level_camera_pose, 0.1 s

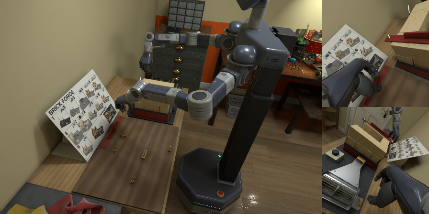R -36 701 1355, 6 100 -1, -20 0 -98, 29, tips 15 17 124, 15 77 126, 6 44 74, -10 41 66, -21 39 60. L -133 713 907, -1 100 4, 75 3 -67, 22, tips 15 -28 125, 24 -65 125, 7 -65 125, -10 -40 66, -21 -39 59. Base. Camera 832, 5 59 80, 100 -8 0
R491675589506600499480500402029t500500500i500500500m500500500r500500500l500500500 L467678477499600504575503433022t500500500i500500500m500500500r500500500l500500500 B500500500

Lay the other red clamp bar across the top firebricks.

R491675589506600499480500402028t500501500l501499499 L462683473499600503584503446022l500500499
